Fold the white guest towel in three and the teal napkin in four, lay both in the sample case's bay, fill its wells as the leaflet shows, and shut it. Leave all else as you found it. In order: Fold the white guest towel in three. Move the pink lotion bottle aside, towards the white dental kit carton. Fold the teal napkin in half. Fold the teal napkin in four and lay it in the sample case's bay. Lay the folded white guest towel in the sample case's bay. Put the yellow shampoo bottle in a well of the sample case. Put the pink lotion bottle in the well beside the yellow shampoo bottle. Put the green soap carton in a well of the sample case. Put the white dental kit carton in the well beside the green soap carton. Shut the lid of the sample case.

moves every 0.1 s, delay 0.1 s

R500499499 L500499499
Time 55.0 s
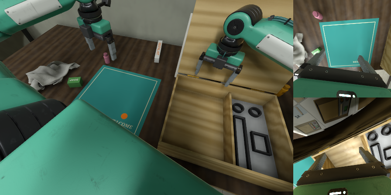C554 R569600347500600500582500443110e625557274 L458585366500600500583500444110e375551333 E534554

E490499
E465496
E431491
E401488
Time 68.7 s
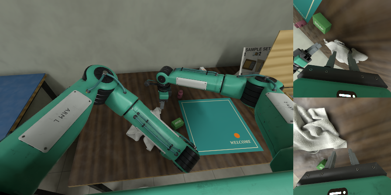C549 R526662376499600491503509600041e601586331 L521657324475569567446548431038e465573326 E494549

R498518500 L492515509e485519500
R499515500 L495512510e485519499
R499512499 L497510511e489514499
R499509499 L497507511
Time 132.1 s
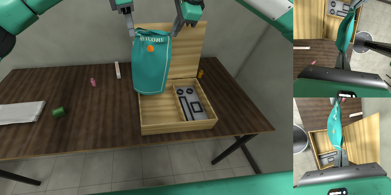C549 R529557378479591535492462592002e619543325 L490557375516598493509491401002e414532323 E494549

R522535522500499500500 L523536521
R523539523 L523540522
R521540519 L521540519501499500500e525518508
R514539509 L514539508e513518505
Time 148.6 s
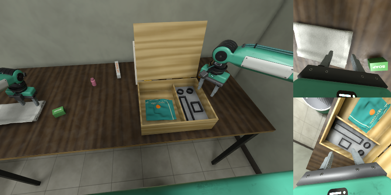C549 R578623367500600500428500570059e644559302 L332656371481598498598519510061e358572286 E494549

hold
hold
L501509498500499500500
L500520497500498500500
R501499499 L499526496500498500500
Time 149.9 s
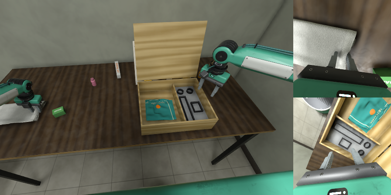C549 R578623367500600500428500570059e644559302 L332671370481598497597520514022e362581289 E494549

L502503499500499500490
L501503499500499499490
L502504499500500499493e505501505
L502504498500500499493
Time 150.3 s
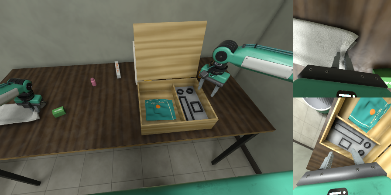C549 R578623368500600500428500570059e644559303 L331671371480598497597520515015e362581289 E494549

L501504498500500499493
L501504498500500499493
L502504498500501499494
hold
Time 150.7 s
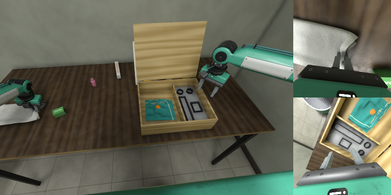C549 R578623368500600500428500570059e644560303 L331671371480598497597520515013e362580290 E494549

hold
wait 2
R501499499500504500500 L500494498
R502499500500509500500 L498483498
R504499500500513500500 L495473497500501499500
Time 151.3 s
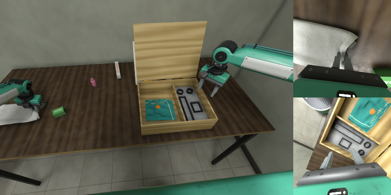C549 R578623368500600500430500571059e644560302 L331670370480598497597520515012e361580289 E494549

R506499500500515500500 L493464497501502499500
R506499500500517500500e501497500 L490455497502504499500
R506499500500517500500 L488450497503506498500
R506499501501517500500 L486448497503507497500e490477487
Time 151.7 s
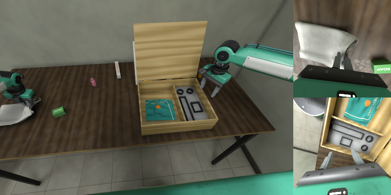C549 R580623368500600500447500585059e645559301 L328656370482598500598518511011e357573283 E494549

R506500500500517500500 L485447497504507497500
R507500500500517500500 L484446497504508497500
R507500500500517500500 L485447496504508497500
R506499501500518500500 L485446497505508497500
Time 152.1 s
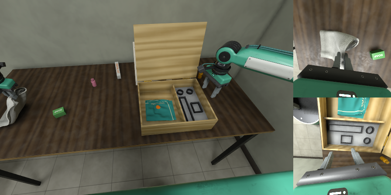C549 R583624369500600500474500597059e646560300 L321632369487599508599513500011e350563275 E494549

R506499501500518500500 L486445497505509497500
R506499501500517500500e499502501 L491444497505510497500e498482496
R506500501500517500500e500500501 L500445498504510497500
R506500500500517500500 L517450500504512498500
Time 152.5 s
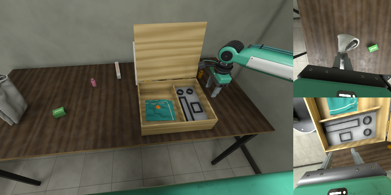C549 R585624369500600500497500600059e646560299 L316611368493598516599509490011e349558271 E494549

R507499501500517500497 L533458502504513500500
R507499500500517500500 L545471503503512501500
R507500500500517500500 L553482504502511501500
R506500501500517500500 L556490505501510502500e501495502
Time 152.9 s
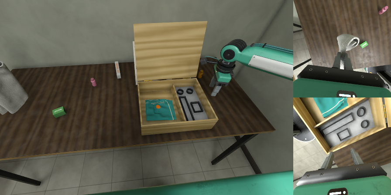C549 R588623370500600500523500597056e647559299 L328593369496597522596510473011e347553267 E494549

R506500501501517500500 L556493505500510502500
R506499501501517500500 L556494504500510502500
R506499501500517500500 L556494503501510502500
R506499501500517500500 L556493504501509502500
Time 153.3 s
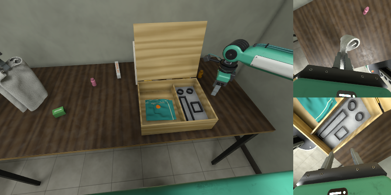C549 R590623371500600500547500588056e648559297 L351589371496597524590514460011e347551268 E494549

R505499500500516500500 L556493505501509502500e508493517
R505499500500513500500 L556493505501510503500
R504499500500510500500 L557493504501510503500
L556493504501510502500
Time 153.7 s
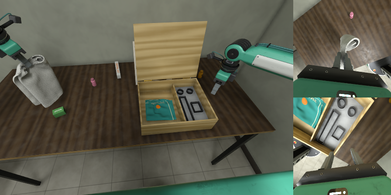C549 R592623371500600500566500575056e648560297 L375587374495596526584518448011e350549273 E494549

R500499499500502500500 L555493504501510502500e514494524
L555493504501509502500e516491525
L556493504501509503500
L556493504501510503500
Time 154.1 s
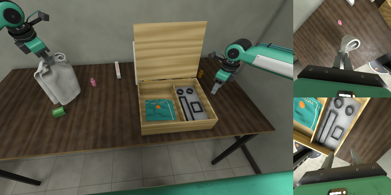C549 R592623371500600500570500571056e648560297 L399584376495596528575522438011e356547283 E494549

L555494504501510503500
L555494503501510502500e525492529
L555493503501510502500e527489528
L555492504502510503500
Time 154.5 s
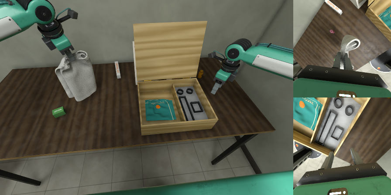C549 R592623371500600500570500571056e648560297 L423582378495595530564526428011e365543295 E494549

L555493504502509503500
L554494504501509502500
L553494505501510502500e536493527
L551495505501510503500e538491525
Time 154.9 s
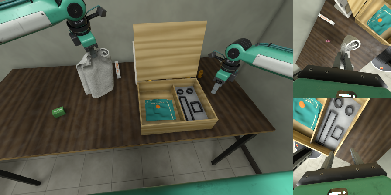C549 R592623371500600500570500571056e648560297 L447579381496595532553529421011e378540307 E494549

L550495505501509503500e540493524
L549495506501508502500e540495522
L547495508502508502500e541496520
L546497509502508503500e542497518
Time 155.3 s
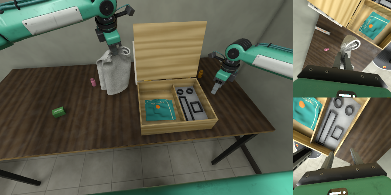C549 R592623371500600500570500571056e648560297 L469578384496594533541532415011e394536317 E494549

L545498509501508503500e543498516
L544497509501508503500e543498514
L543498510501508502500e543499512
L542498510502508502500
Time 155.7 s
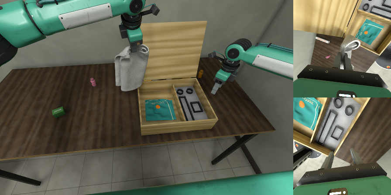C549 R592623371500600500570500571056e647560297 L489577388496594535530534411011e413535323 E494549

L542499510502508503500
L542499511501507503500
L541499511501507503500
L538504512502507502500e546504502
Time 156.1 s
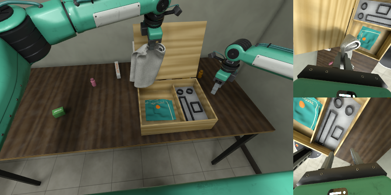C549 R592623371500600500570500571056e647560297 L508577394496593536519536409010e432535327 E494549

L532510512502506502500e541506500
L520519513502504502500
L509526512503503501500
L501530511
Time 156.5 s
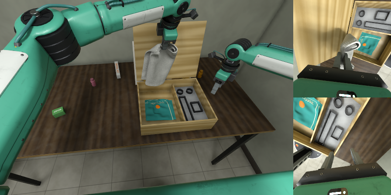C549 R592623371500600500570500571056e647560297 L522582400495593537510538408010e448537327 E494549

L496530511502501500500
L496530510502501500500
R500499498 L497531508502501500500
L497532502e502518502
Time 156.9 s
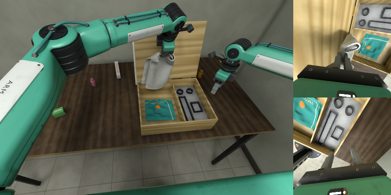C549 R592623371500600500570500571056e647560296 L522598406496592540509540409010e450548329 E494549

L498534495500500500500e500516501
L497533486498500500500
L497531477497501500500
L498530473496501499500
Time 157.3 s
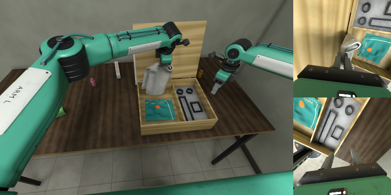C549 R592623371500600500570500571056e647560296 L521612403496592539509539408010e446554329 E494549

L499530472495500499500
L499531472495500500500
L499530472494500500500e496516500
Re499498503 L499530471493500499500e497514500
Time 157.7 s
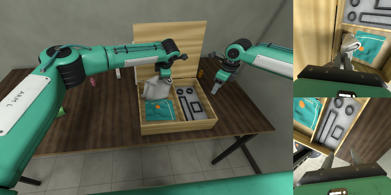C549 R592623371500600500570500571056e647560297 L521626391497594533509533406010e443561330 E494549

L499529472493500499500
L499530472493501499500
L499531471492500499500
L500530471491500499500
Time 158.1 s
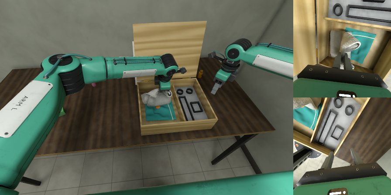C549 R592623371500600500570500571056e647559297 L521640379498597523510523403010e440568330 E494549

L500529471491500499500
L500529471491500499500
L499529472492500499500e503518498
L499526476492500499500
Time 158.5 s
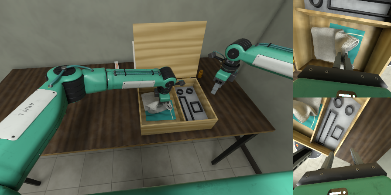C549 R592623371500600500570500571056e647559297 L522651369499599512510512401010e439575329 E494549

L500522480493500499500
L500519483494500500500
L500514488496500500500
L500508493
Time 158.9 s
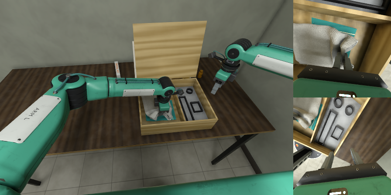C549 R592623371500600500570500571056e647559297 L522661360500600502510502401010e439581327 E494549

hold
hold
R499499499
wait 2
L498499499
R498498499
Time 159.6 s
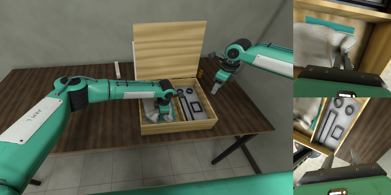C549 R592623371500600500570500571056e647559297 L522664359500600501510501400010e440583327 E494549

hold
hold
hold
L499498494
